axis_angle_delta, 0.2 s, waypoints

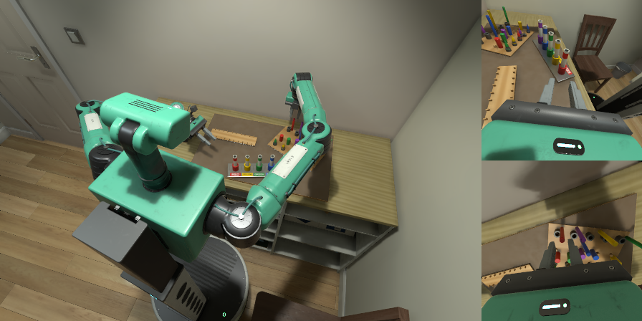R 800 -196 132, 0 0 -100, 4 -100 0, 26. L 465 105 135, -13 -89 -44, -99 15 0, 30. Base. Camera -183 -379 1044, 53 27 -80, 44 -90 -1

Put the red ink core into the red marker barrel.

right position: 0.1 -0.2 0.0
left position: 0.1 -0.1 0.0; rotation: 1.00 0.06 -0.06 0.1
base: 0.0 0.0 0.0
